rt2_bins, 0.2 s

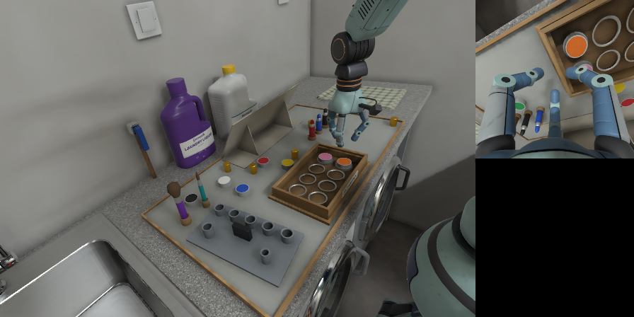R 323 -184 81, -1 0 -100, 81 59 0, 42, tips 0 -29 146, 25 14 147, -25 15 146. Base. Camera 96 469 475, 61 -58 -55, -75 -65 -15

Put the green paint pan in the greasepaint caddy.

0 143 97 128 129 128 116 179 128 128 128 128 128 128 128 128 128 128 128 128
